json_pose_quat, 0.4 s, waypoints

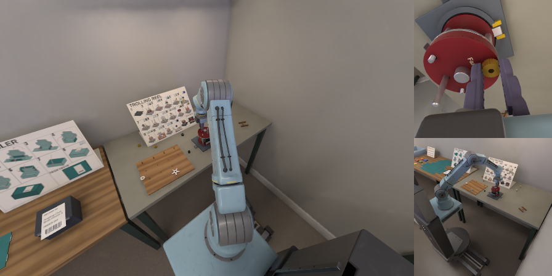R 589 -273 917, 0 0 -100, 99 -16 0, 19. Base. Camera 5 135 1512, 57 -44 -70, -61 -79 0
{"arm": {"position": [0.589, -0.273, 0.917], "rotation": [0.001, -0.762, -0.648, -0.001], "gripper": 0.019}, "base": [0.000, 0.000, 0.000]}

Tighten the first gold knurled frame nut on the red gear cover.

{"arm": {"position": [0.593, -0.267, 0.916], "rotation": [0.001, -0.970, -0.242, -0.002], "gripper": 0.009}}
